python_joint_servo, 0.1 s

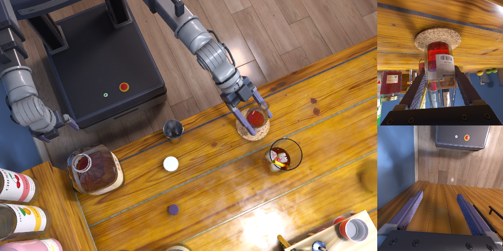R joints 0 34 34 0 -90 0, 519 -169 881, 0 0 -100, 0 100 0, 80. L joints 13 53 83 -11 -35 14, 755 365 985, 77 30 -56, -36 93 0, 58. Torso joints 630. Camera 910 77 1978, -22 10 -97, 41 91 0
right.servo_j([0.000, 0.034, 0.034, 0.002, -1.572, 0.001])
right.gripper.move(0.080)
left.servo_j([0.233, 0.053, 0.083, -0.197, -0.611, 0.239])
left.gripper.move(0.058)
torso.move(0.630)

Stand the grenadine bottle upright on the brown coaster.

left.gripper.move(0.080)
